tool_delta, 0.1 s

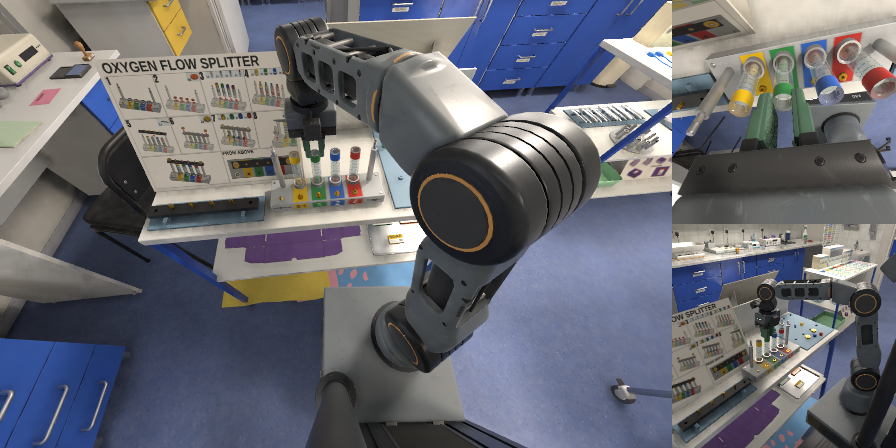R -49 345 410, 0 100 1, 99 0 11, 19. Base. Camera 495, 0 86 52, 100 0 0

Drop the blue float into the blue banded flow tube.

R506521476500500500507 B500500500
